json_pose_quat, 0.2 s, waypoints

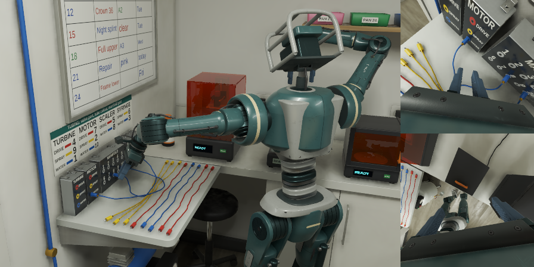R 334 -250 427, 0 0 -100, 0 -100 0, 110. L 358 583 101, 9 49 -86, 98 -18 0, 22. Base. Camera -1064 913 773, 85 -41 -33, -42 -91 2
{"right": {"position": [0.334, -0.250, 0.427], "rotation": [0.000, -1.000, 0.001, 0.000], "gripper": 0.110}, "left": {"position": [0.358, 0.583, 0.101], "rotation": [0.166, -0.741, -0.618, -0.201], "gripper": 0.022}, "base": [0.000, 0.000, 0.000]}

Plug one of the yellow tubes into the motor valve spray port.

{"right": {"position": [0.334, -0.250, 0.428]}, "left": {"position": [0.271, 0.623, 0.094], "rotation": [0.206, -0.598, -0.758, -0.160]}}
